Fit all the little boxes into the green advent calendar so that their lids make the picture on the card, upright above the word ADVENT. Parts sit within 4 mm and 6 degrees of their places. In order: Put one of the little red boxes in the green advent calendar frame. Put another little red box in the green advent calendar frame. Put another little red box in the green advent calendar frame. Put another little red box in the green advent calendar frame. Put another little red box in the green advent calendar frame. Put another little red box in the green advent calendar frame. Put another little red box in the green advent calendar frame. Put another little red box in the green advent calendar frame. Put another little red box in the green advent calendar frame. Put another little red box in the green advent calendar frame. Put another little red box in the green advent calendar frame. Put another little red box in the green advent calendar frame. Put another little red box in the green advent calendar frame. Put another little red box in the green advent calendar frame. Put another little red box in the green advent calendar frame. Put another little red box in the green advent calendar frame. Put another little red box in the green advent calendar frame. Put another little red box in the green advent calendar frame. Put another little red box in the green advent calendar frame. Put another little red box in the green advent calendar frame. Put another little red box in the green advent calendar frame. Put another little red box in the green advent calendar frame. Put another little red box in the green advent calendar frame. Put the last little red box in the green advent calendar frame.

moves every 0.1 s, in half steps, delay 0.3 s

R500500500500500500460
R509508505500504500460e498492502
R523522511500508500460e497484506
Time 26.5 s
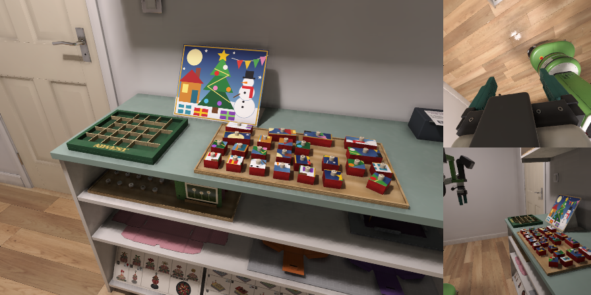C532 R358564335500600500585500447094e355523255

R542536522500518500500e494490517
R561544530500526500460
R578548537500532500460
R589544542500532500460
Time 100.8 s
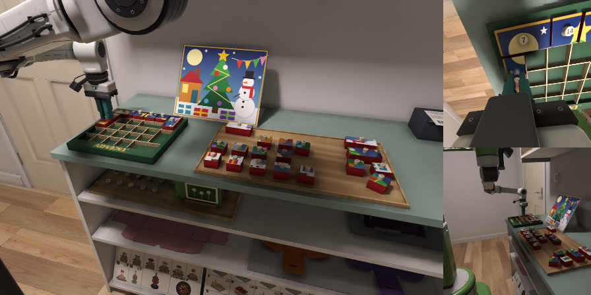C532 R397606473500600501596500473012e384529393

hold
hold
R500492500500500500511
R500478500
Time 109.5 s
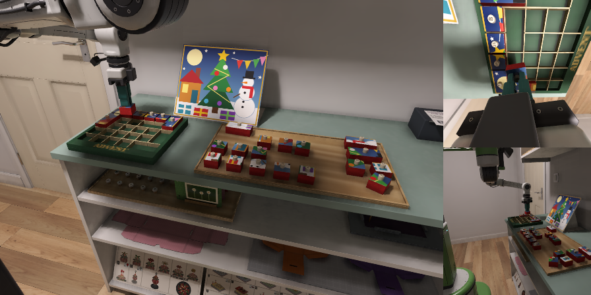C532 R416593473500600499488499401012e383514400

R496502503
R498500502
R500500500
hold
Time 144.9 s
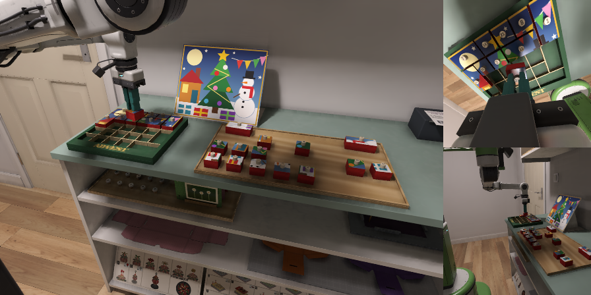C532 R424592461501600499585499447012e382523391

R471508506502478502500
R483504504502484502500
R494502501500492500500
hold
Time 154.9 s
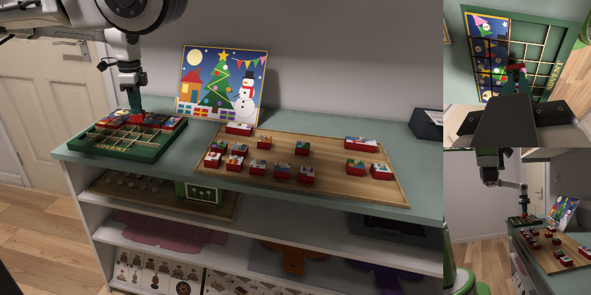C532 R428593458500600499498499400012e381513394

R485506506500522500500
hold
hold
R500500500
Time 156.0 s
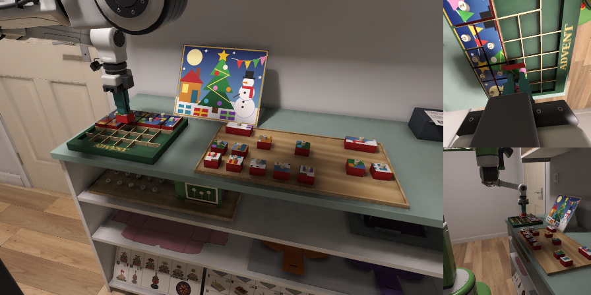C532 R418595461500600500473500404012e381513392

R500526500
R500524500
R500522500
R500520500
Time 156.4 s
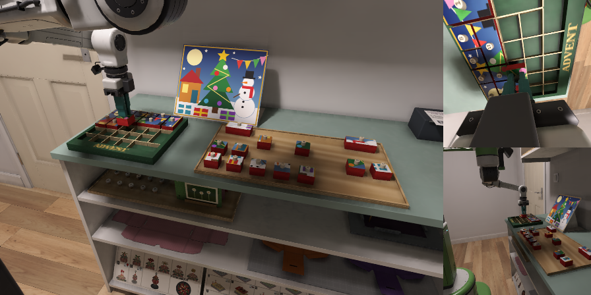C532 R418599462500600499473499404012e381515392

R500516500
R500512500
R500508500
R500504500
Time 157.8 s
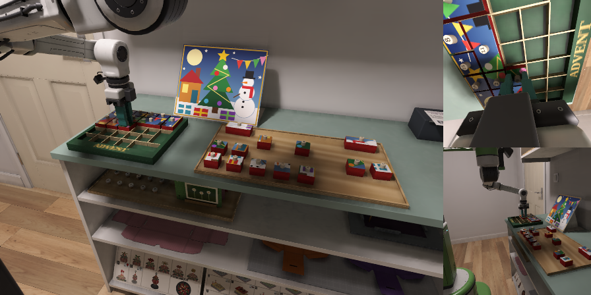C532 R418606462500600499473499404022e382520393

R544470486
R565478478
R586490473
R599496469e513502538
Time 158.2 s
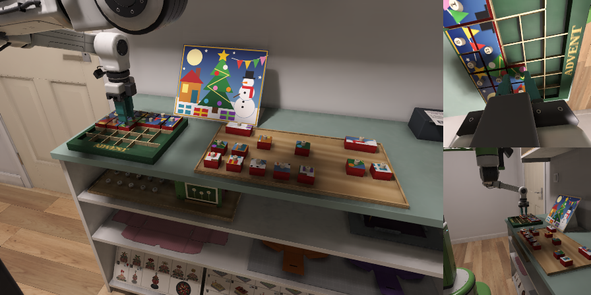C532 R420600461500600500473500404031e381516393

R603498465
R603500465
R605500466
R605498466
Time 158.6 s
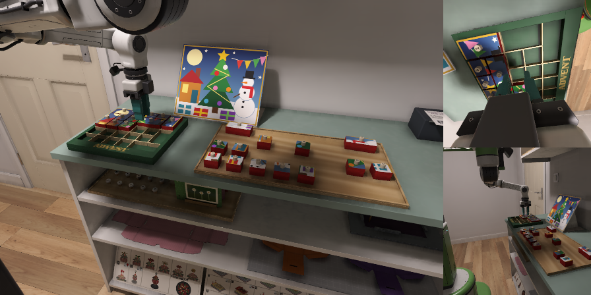C532 R437597455500600500473500404031e383515398

R605498466
R605500466500502500500
R605500466
R605500468
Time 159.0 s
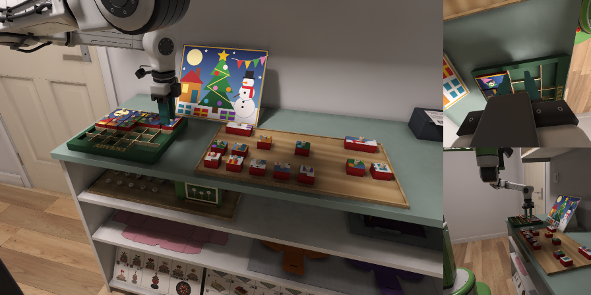C532 R460597448500600500473500404031e389520410

R605500468e579530577
R605500466
R605500466
R605500466
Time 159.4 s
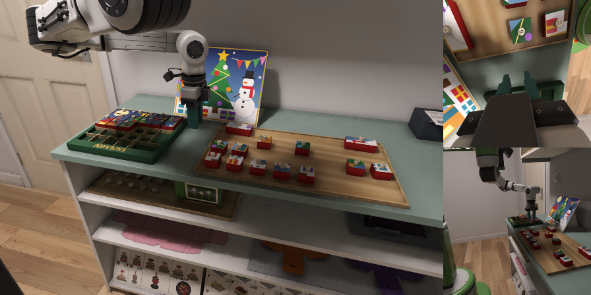C532 R482597441500600500472500404031e402527425

R605498466
R603498465
R603500465
R605500466e619520532
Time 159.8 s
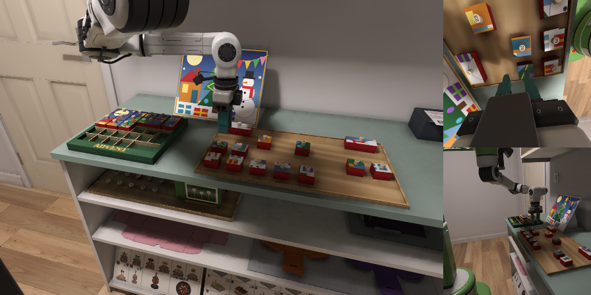C532 R505597433500600500472500404031e423534440

R605500466e620514526
R605498468
R603498465
R603500465
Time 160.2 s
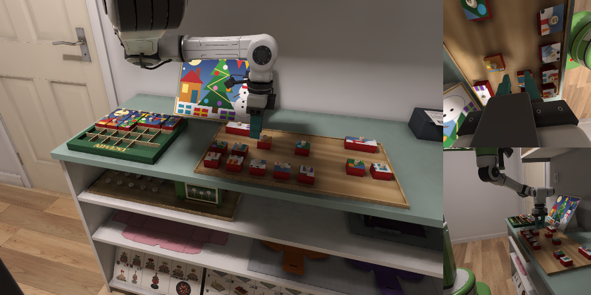C532 R527597426499600499472499404031e448540449

R605500466
R605500466e610496488
R605500466e607492482
R605502468e606492474
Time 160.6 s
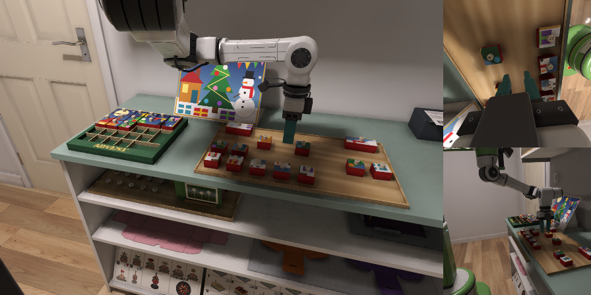C532 R550597418499600499472499404031e474543451

R599506469e597494468
R591510472e585494467
R576512476
R559512482
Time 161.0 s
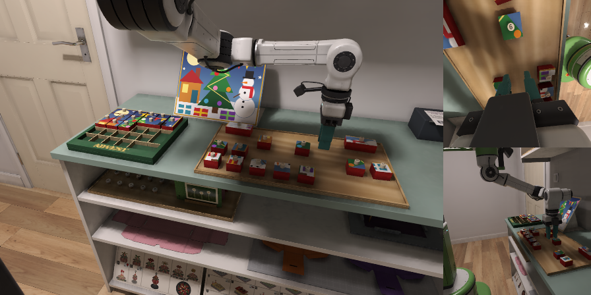C532 R572598411499600499472499404031e498542446

R540510489
R523508495
R510506499
hold
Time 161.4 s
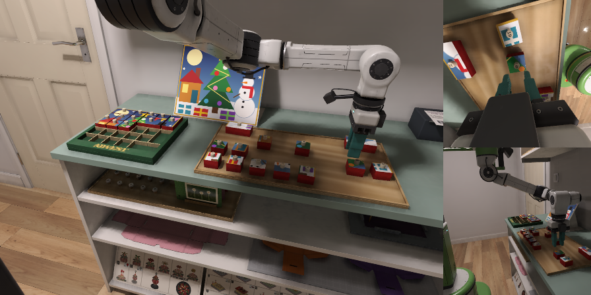C532 R589600405499600499472499404031e514541439

R500502500
hold
hold
hold
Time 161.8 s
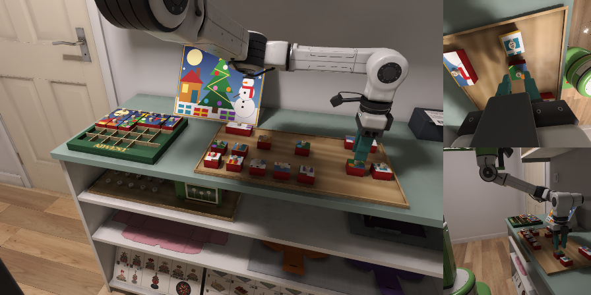C532 R592602405500600499472499404031e516541438

R498514498
R499526496500502500500
R499524496
R500514498500500500470
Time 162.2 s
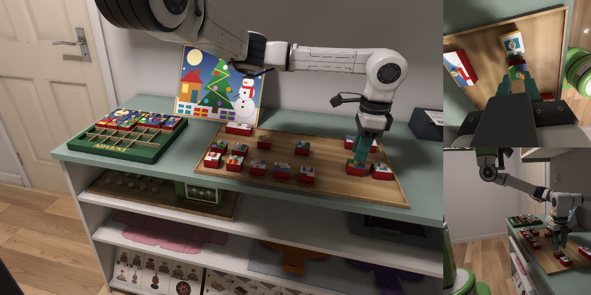C532 R592602405500600500472500404031e516541438

R500508500
hold
hold
hold
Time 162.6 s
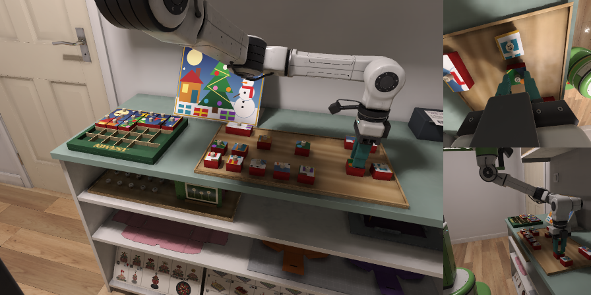C532 R592607404500600499471499404031e516544436

hold
hold
hold
hold
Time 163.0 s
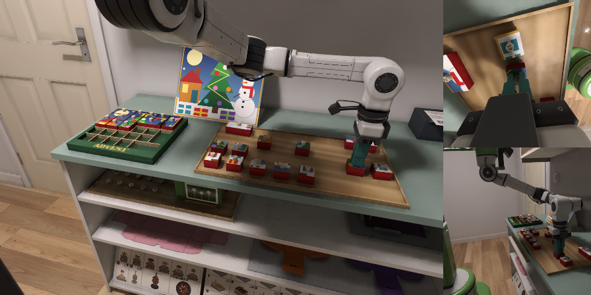C532 R592607404500600499471499404012e515544436

R500484498
R500466498
R500450500500496500500
R496446501500492500500e502472514
R483450506500484500500
R466460510500478500500
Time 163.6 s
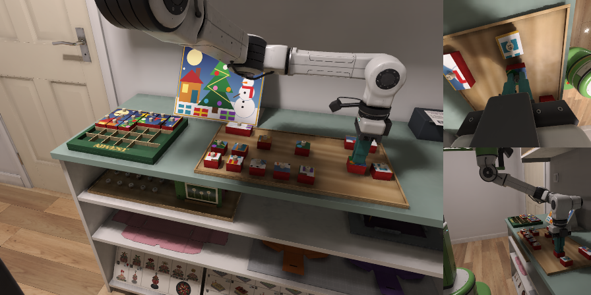C532 R592604404500600500471500404012e516543437

R445474517500476500500
R424486524500476502500
R407494530500474502500
R399498533500474502500e401516529
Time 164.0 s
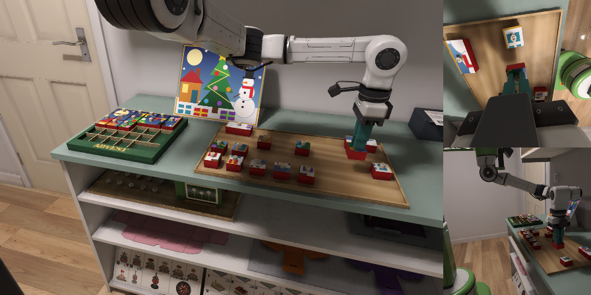C532 R588593405500600500482500402012e513539441

R395500534500474502500e394514524
R395500534500476500500e392498524
R395500534500476500500e388482525
R395500534500476502500e387486515
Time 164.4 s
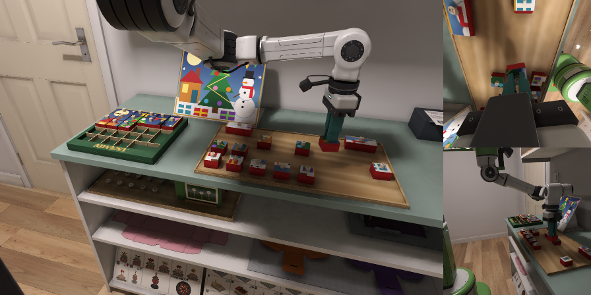C532 R570591411500600500501500400012e495542447

R395500534500474502500e385498501
R395500534500474502500e380502490
R395500534500476502500e377502482
R395500534500476502500e379500472
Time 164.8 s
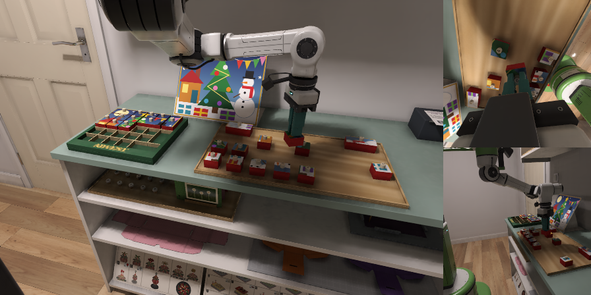C532 R547591419501600500519500402012e471541451

R395500534500474502500e378496464
R395500534500474502500e379490456
R395500534500476500500e384484446
R397498535500476500500e387482439
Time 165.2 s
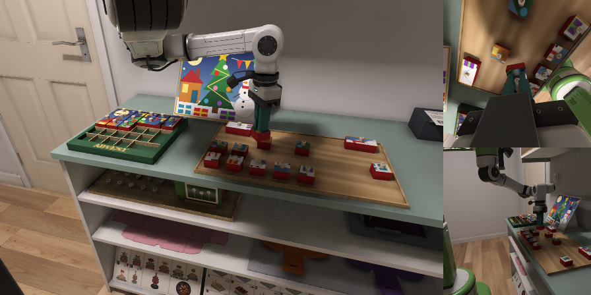C532 R525592426500600500537500407012e445541447

R397498535500474502500e396482434
R395500532500476502500e403480427
R395500532500476500500e410478419
R395498534500474500500e418478417
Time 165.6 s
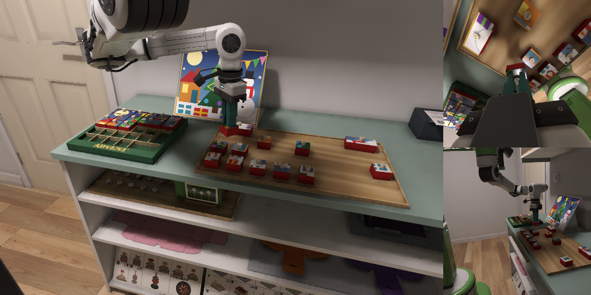C532 R502592434500600500554500416012e419539436

R397500535500474500500e432476420
R397500535500476500500e442478422
R395498534500476502500
R395498534500474502500
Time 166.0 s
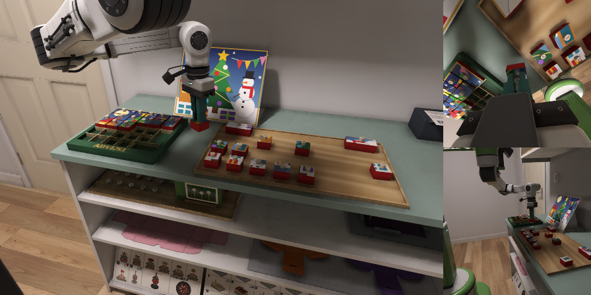C532 R480592441500600500569500427012e400534419

R397502535500474500500
R397504533500474500500
R403506532500476500500
R415508529502476502500e489508460
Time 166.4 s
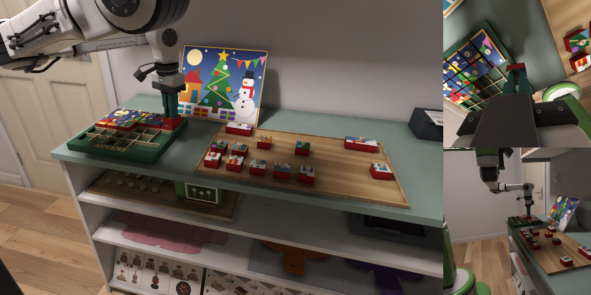C532 R457591449500600500581500441012e388530403

R435510522502474502500
R452510514500476500500
R470508510500480500500
R485506506500486502500
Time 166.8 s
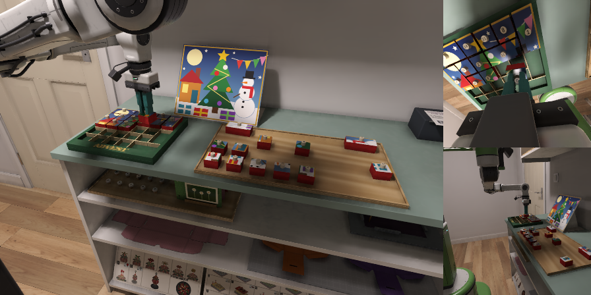C532 R437593456500600500590500457012e384530392

R494504501500492502500
hold
hold
hold
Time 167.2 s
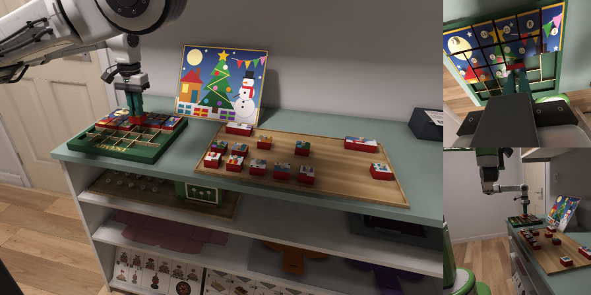C532 R429595458500600500596500471012e384532389

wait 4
R502510498
R502520498
R500526500
R498526500
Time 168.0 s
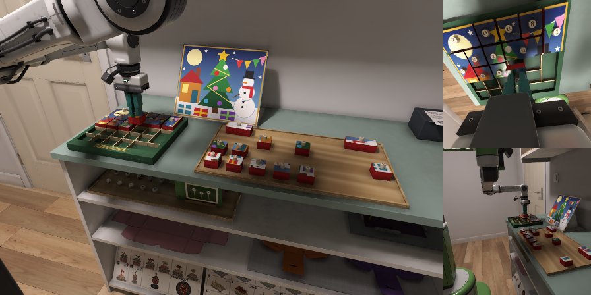C532 R429595458500600500596500472012e384532389

R500524500
R500522500
R500520500
R500518498
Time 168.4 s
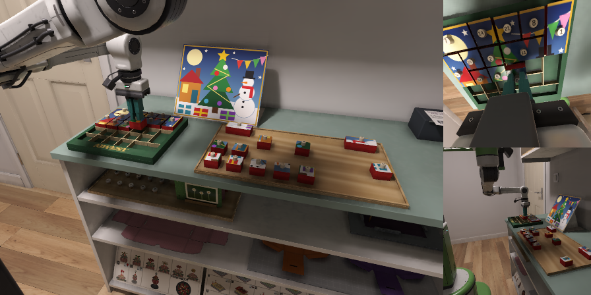C532 R429600458500600499596500472012e385535389

R500512498
R500508500
hold
R500502500
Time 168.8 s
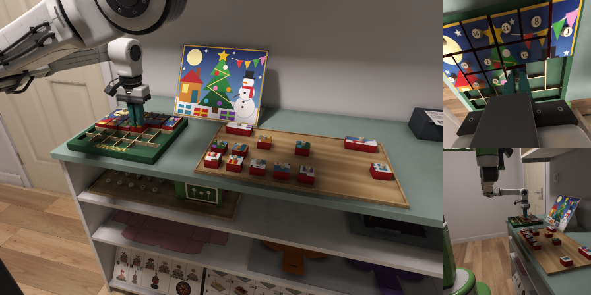C532 R429605458500600500596500472012e386537388

hold
hold
R500500500500500500510
R500500500500500500507
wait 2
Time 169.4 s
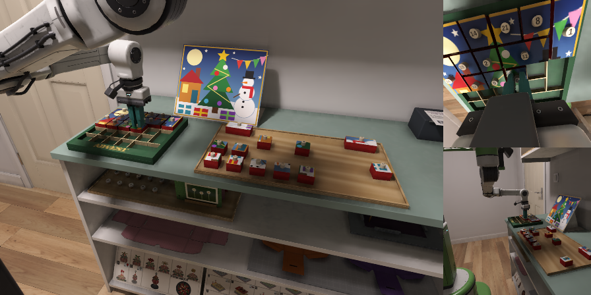C532 R429606458500600499596500472012e386538388

R500496500500500500510
R500484500
R502472498
R515466492e494482503
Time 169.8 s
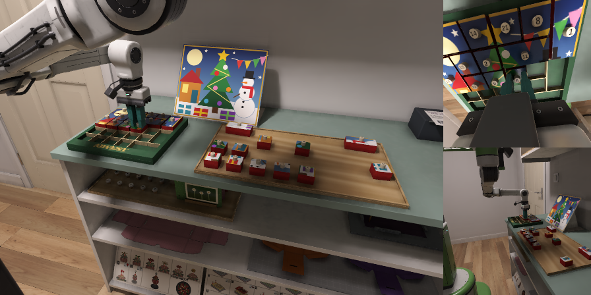C532 R429606458500600499596500472019e386538388

R530468484500498500500e496486503
R554476473e501498508
R571484463e505508511
R587492455e512518520
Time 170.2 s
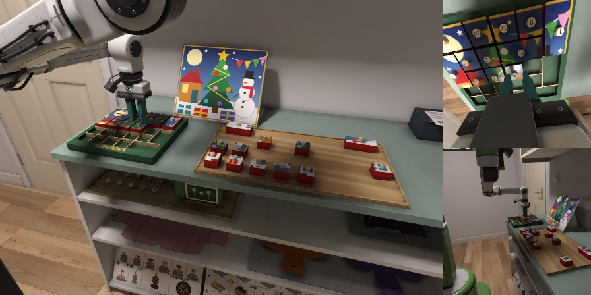C532 R431600457500600500596500473030e385535388

R595498450500498498500e519524527
R600500449
R599498451
R600500449
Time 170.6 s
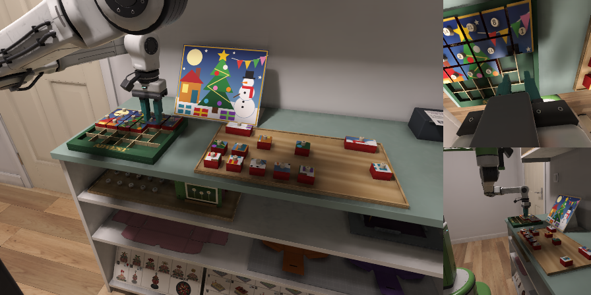C532 R447597448500600500596500473030e386536391

R600500449500498500500
R600500449e551522573
R600500449e557504590
R598500448e567494600
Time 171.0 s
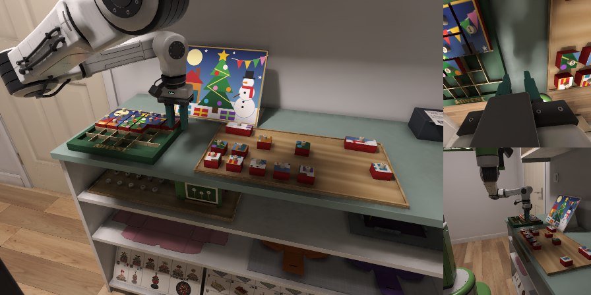C532 R468597437500600500597500474030e393544400

R600498449498498500500e581492604
R599498451e597496602
R599500451e610496595
R598500448e620506581
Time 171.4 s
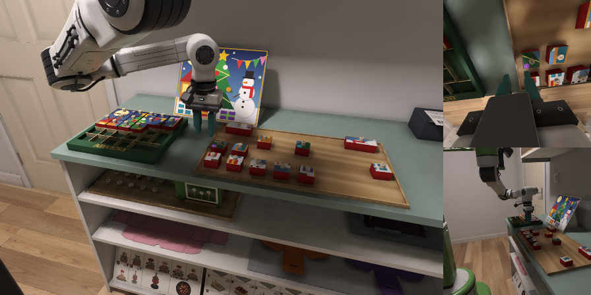C532 R490597426500600500597500475030e405546418

R598500448e630502570
R600502449500498498500e634510552
R599504451e636506540
R591508454e625500529
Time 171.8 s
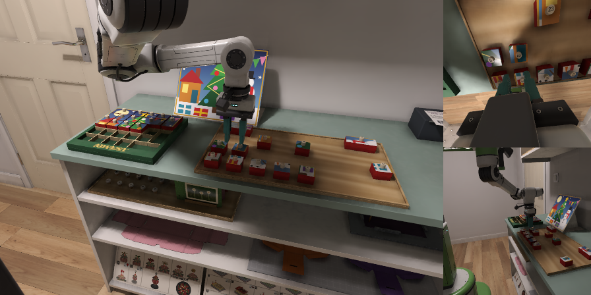C532 R511597415499600500597500476030e429546438

R580510458e609506512
R563512466500498500500e581516499
R546512476
R528510488
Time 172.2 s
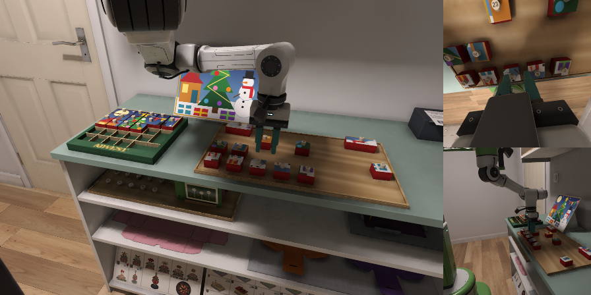C532 R531599405500600500597500477030e458547448

R515508492
hold
hold
R500500500
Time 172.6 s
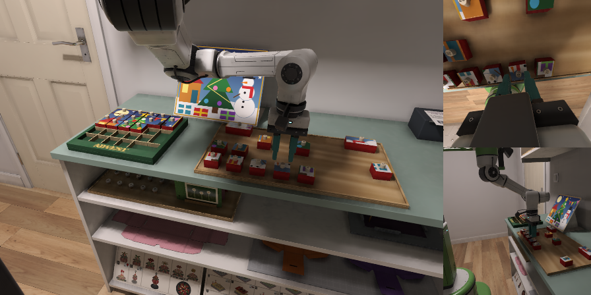C532 R540601400499600500597501478030e471550447

hold
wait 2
R500514498
R499526496
R498524498
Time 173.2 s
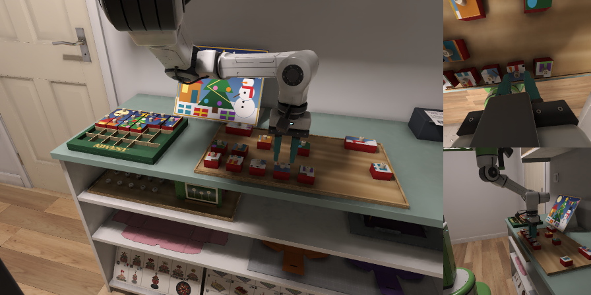C532 R540602400500600500597500478030e472550447

R500516498500500500470
hold
R500504500
hold
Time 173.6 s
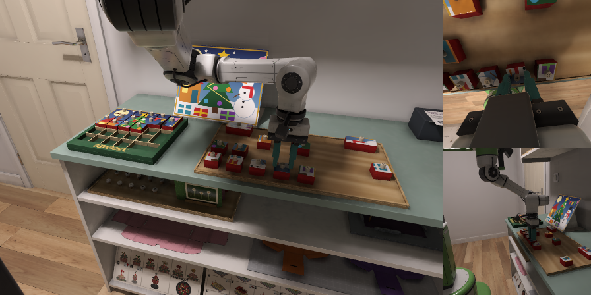C532 R540606400500600500597500478030e471552446

hold
hold
hold
hold
